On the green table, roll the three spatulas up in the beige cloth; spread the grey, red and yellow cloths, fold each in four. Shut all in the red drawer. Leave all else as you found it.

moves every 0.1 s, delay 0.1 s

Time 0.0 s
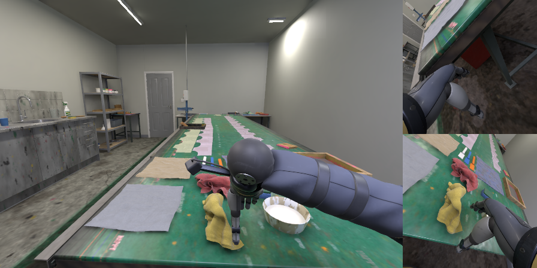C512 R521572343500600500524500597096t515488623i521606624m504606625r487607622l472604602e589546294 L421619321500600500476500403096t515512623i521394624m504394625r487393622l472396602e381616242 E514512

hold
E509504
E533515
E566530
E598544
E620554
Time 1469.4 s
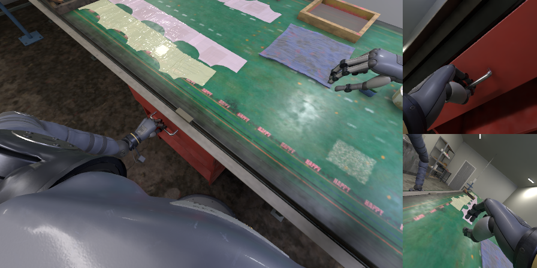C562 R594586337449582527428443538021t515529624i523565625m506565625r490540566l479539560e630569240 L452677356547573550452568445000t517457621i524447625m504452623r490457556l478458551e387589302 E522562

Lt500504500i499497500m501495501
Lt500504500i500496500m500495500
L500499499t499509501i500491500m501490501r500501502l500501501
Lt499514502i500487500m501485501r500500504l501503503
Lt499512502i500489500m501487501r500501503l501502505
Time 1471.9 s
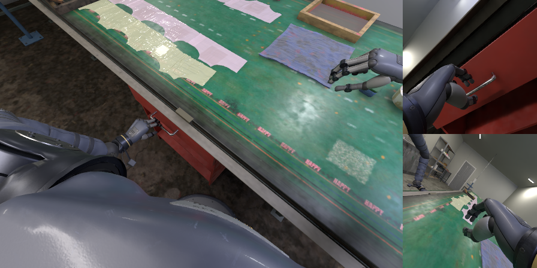C562 R594586337449582527428442538021t515529624i523565625m506565625r490540566l479539560e630569240 L446669349546573550450568447030t515476624i524431625m506431625r490460566l479461559e381581300 E522562

L494491494
L496493496
L498496498
hold
hold
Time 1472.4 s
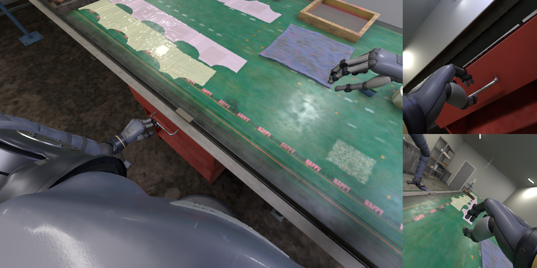C562 R594586337449582527428442538021t515529624i523565625m506565625r490540566l479539560e630569241 L444666347547573550450568447030t515476624i524431625m506431625r490460566l479461559e379576299 E522562

L496496497500500501500t500505500i500496500m500495500
L493492494499500501500t500513500i500487500m500487500
L490488491499500501500t500521500i500480500m500479500
L487486488498500501500t500525500i500475500m500475500
L486485487498499501500t500524499i500476499m500476500
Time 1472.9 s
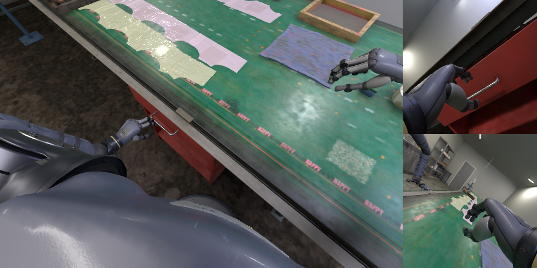C562 R594586337449582527428442538021t515529624i523565625m506565625r490540566l479539560e630569240 L440662344545574549449567446063t515492625i524414626m507414625r490460566l479461559e377571298 E522562

L486486487498499501500m500484500
L486488486498500501500t500508499
L486489485499500502500
L485489485499500502500
L485490485498501501500
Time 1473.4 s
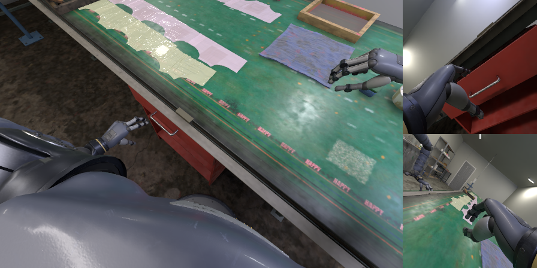C562 R594586337449582527428442538021t515529624i523565625m506565625r490540566l479539560e630569240 L432655336542577547447563443096t515512623i524394624m507394625r490460566l479461559e374560296 E522562

L485490485498501501500
L485491484498500501500
L485492484498500501500
L485493484499500502500
L487495486499500502500
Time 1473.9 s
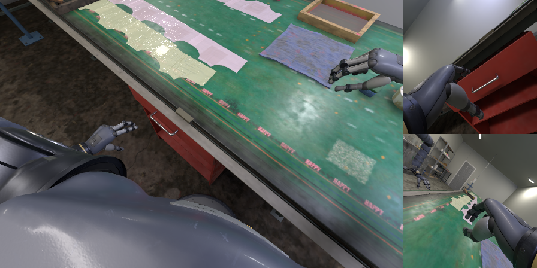C562 R594586337449582527428442538021t515529624i523565625m506565625r490540566l479539560e630569241 L424650327541580544446560441096t515512623i524394624m507394625r490460566l479461559e372551295 E522562

L491496490
L495498495499500500500
hold
L500500500
hold
R500500499t500495500i500505500m500505500
R502499493500502500500t500486500i500514500m500514500
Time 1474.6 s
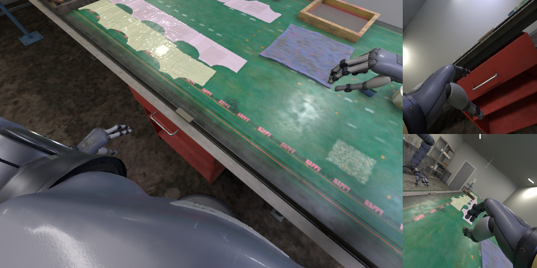C562 R594586337449582527428442538021t515529624i523565625m506565625r490540566l479539560e630569240 L420648323540581543445559441096t515512623i524394624m507394625r490460566l479461559e372547294 E522562

R504498486500505499500t500479500i500521500m500521500
R506497478499507499500t500475500i500525500m500524500
R507497473499509499500t500477501i500526500m500526501
R507497471499510499500t501483499m500521500
R507497471499510499500t500488498
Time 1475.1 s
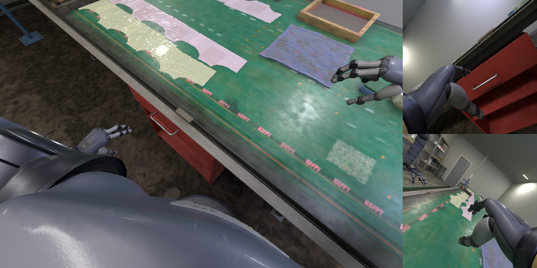C562 R596585329454583532431444546080t515500625i524596626m506594626r490540566l479539560e633567227 L420648323540581543445559441096t515512623i524394624m507394625r490460566l479461559e372547294 E522562

R507497471499509499500i500503499
R507497472499509499500m500501500
R508497472499509499500t500498500
R508497471499509500500
R507497471499510499500
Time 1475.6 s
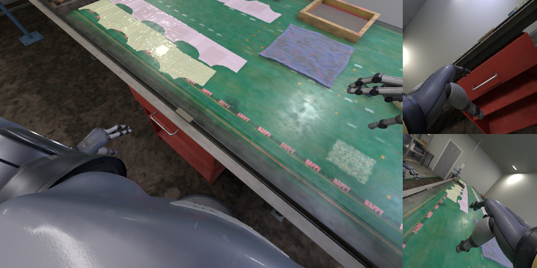C562 R601583313462584538440446559096t515488623i524606624m506607625r490540566l479539560e633558204 L420648323540581543445559441096t515512623i524394624m507394625r490460566l479461559e372547294 E522562

R507497472499510499500
R507497472499509499500
R508497472499509499500
R508497472499509500500e482478468
R507497473499509500500e481486469
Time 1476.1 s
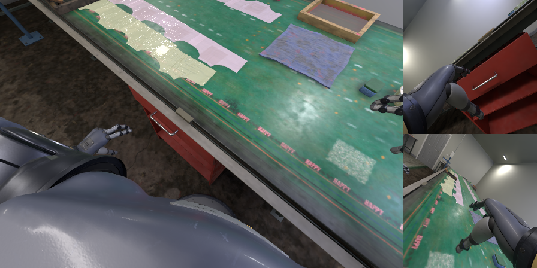C562 R605582297471586543451449571096t515488623i524606624m506607625r490540566l479539560e626542184 L420648323540581543445559441096t515512623i524394624m507394625r490460566l479461559e372547294 E522562

R505498477499508500500e483494475
R504499483499505500500e487498481
R503499492499503500500e493499491
R501500498
hold
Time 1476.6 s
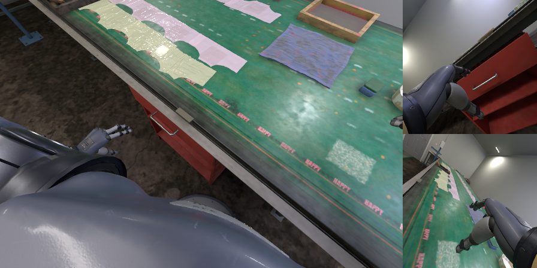C562 R608580287477586545461449577096t515488623i524606624m506607625r490540566l479539560e618538172 L420648323540581543445559441096t515512623i524394624m507394625r490460566l479461559e372547294 E522562

hold
hold
hold
hold
hold
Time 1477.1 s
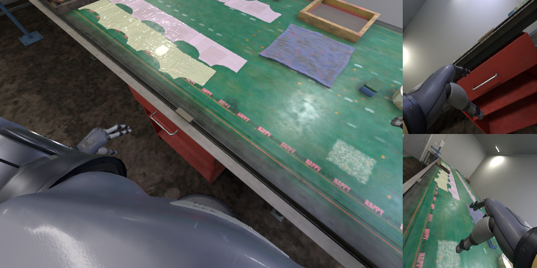C562 R608580287477586545461450577096t515488623i524606624m506607625r490540566l479539560e618537171 L420648323540581543445559441096t515512623i524394624m507394625r490460566l479461559e372547294 E522562

hold
hold
hold
hold
hold
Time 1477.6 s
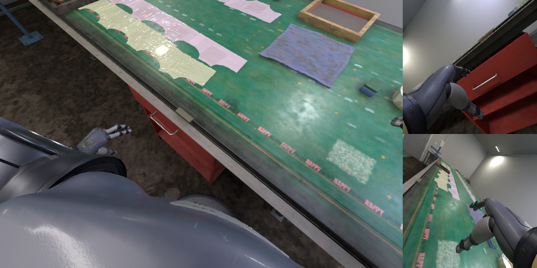C562 R608580287477586545461450577096t515488623i524606624m506607625r490540566l479539560e618537171 L420648323540581543445559441096t515512623i524394624m507394625r490460566l479461559e372547294 E522562

done
